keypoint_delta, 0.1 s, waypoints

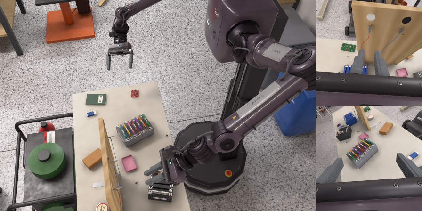R -204 1154 1096, -1 43 -90, -96 25 13, 110. L -35 934 404, -76 63 -14, -18 -1 98, 20. Base. Camera 1398, 0 80 59, 100 1 0

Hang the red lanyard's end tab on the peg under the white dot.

R500500501500500499500500499 L500501501500499499500499499 B500500500
